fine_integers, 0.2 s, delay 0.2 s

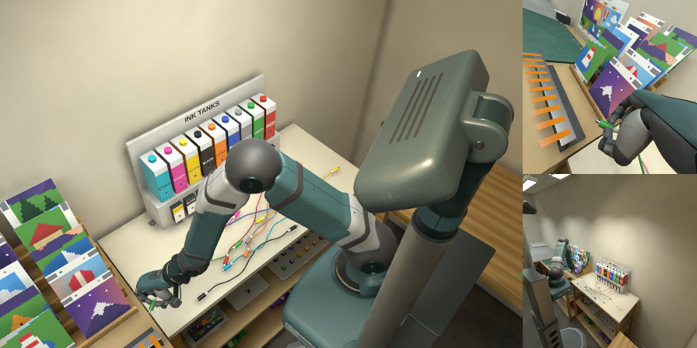R 440 350 127, -8 19 -98, 91 42 1, 1, tips 18 35 106, 18 58 107, 6 45 62. Base. Camera -111 531 1197, 46 -50 -74, -73 -68 1
43999,35000,12725,-16013,-24950,-1737,92,1770,3520,10609,1843,5755,10739,602,4467,6238,0,0,0

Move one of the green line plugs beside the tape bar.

43910,36620,21091,-15723,-25123,-1645,10,1879,4019,10404,1943,5161,10441,600,4470,6229,-5,0,-1
